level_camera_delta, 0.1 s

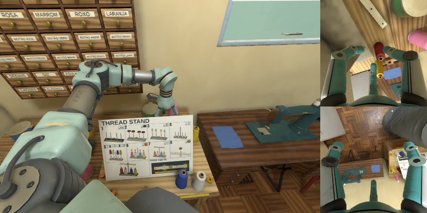R 454 130 -20, 0 100 0, -82 0 57, 142, tips 0 -82 147, 71 41 147, -71 41 147. L 26 514 519, 0 100 0, -19 0 98, 52, tips 0 34 146, 29 -17 147, -30 -17 146. Base. Camera 1535, 0 65 76, 100 0 0

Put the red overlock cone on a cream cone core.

R500500500m500500500 L554516509500501500499t500500500i500500500m500500500 B500500500
